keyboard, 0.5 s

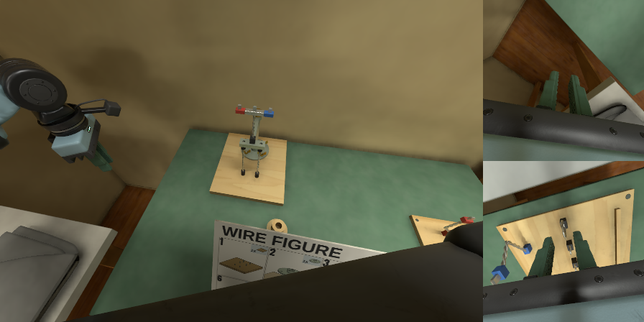R 723 452 32, 0 100 0, -22 0 -98, 30. L -347 366 280, 0 100 -1, 34 -1 -94, 17. Base. Head -10 52. Camera 527, 0 79 62, 100 0 0

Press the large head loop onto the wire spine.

R> d6 f29 s3 q2
